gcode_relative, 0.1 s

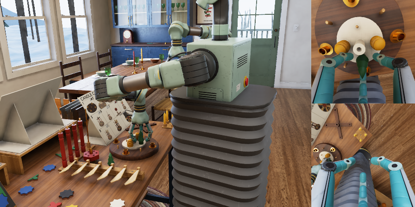R 389 -352 355, 0 0 -100, -90 -43 0, 44, tips 0 -30 146, 26 15 147, -26 15 147. L 426 -12 72, 2 -2 -100, 53 -85 2, 54, tips 0 35 147, 30 -18 147, -30 -17 147. Base. Camera -333 1087 672, 49 -82 -30, -86 -51 -3

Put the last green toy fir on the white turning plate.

T1 G91 G1 X0.0 Y0.0 Z0.0 A0.0 B0.0 C0.0 S44.0
T2 G91 G1 X0.4 Y0.2 Z2.7 A0.0 B0.0 C0.0 S54.0
